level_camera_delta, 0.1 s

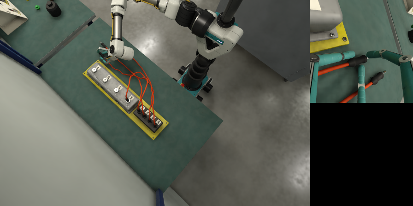R -388 1120 646, -73 60 32, 8 -40 91, 28, tips 0 -22 199, 16 9 199, -18 10 199. Camera 1141, 0 97 25, 100 0 0

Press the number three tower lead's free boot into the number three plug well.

R500509501500500501494t500503501i497498501m503498501
